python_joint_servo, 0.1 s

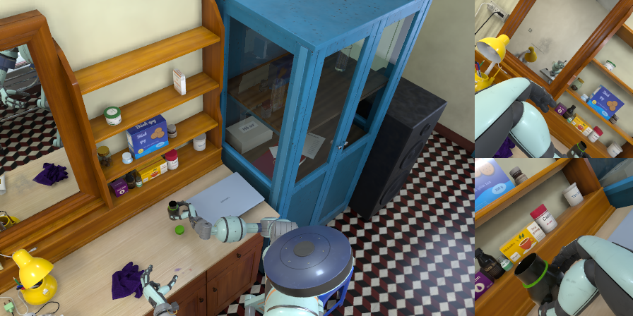R joints 1 39 -6 114 -28 -74 147, 552 -488 130, 92 -15 -35, -16 -99 0, 50, tips 14 15 125, 24 79 125, 7 80 125, -10 43 55. L joints 38 18 -24 119 63 -59 66, 505 -39 356, -17 -95 -25, -97 20 -10, 84, tips 15 2 124, 24 -96 126, 6 -96 125, -10 -41 66. Torso joints 372. Camera 249 665 1744, 1 -69 -72, -100 -7 5
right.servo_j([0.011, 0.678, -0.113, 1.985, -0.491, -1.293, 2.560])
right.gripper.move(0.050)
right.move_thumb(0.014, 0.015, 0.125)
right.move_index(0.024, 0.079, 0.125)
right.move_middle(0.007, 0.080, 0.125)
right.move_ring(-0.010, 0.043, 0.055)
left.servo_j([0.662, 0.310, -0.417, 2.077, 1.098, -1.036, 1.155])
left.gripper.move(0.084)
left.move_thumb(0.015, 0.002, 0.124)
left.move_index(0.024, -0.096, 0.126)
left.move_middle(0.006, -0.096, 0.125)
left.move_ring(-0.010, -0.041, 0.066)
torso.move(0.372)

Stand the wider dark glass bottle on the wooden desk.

right.servo_j([-0.010, 0.646, -0.190, 2.042, -0.536, -1.280, 2.559])
right.gripper.move(0.035)
right.move_thumb(0.018, 0.054, 0.114)
right.move_index(0.022, 0.058, 0.121)
right.move_middle(0.006, 0.059, 0.120)
right.move_ring(-0.010, 0.043, 0.056)
left.servo_j([0.641, 0.299, -0.467, 1.999, 1.123, -1.003, 1.045])
left.move_middle(0.007, -0.097, 0.126)
